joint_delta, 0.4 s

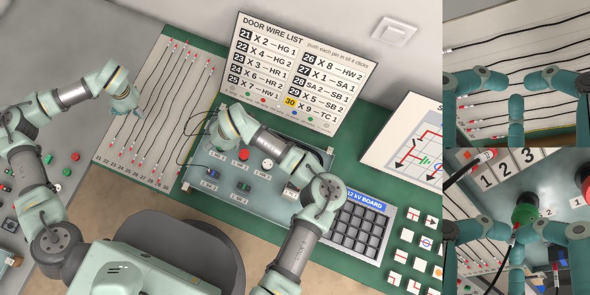R joints 80 13 -86 91 -126 96 19, 484 49 96, -2 20 -98, -86 -50 -9, 7, tips 0 -15 131, 7 4 130, -10 6 131. L joints 66 59 -69 103 -139 114 20, 470 353 80, -1 0 -100, 96 26 -1, 19, tips 0 17 133, 15 -9 133, -15 -9 133. Torso joints 386. Base. Camera 190 -98 1196, 24 11 -96, 41 -91 0

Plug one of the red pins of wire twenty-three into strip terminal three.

R543505515514527532497551t500478509i529516514m475514512 L497495465485515446335501t500501499i500500500m499500500 B500500500
